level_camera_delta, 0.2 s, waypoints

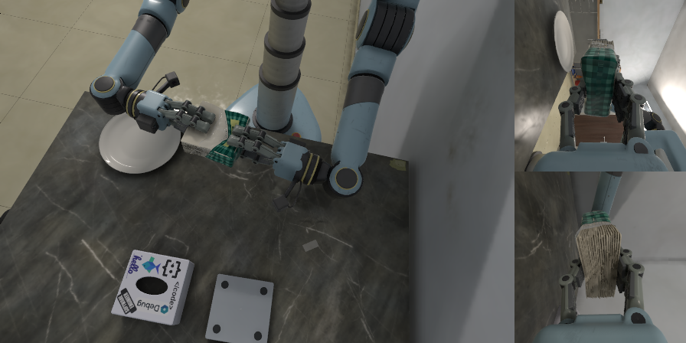R -79 505 334, 93 0 -36, 2 -100 4, 34. L -22 510 308, -93 -2 36, 3 -100 2, 35. Camera 1400, 4 90 43, 100 -5 0

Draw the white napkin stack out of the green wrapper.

R497500501500500500493 L514501494500500500495
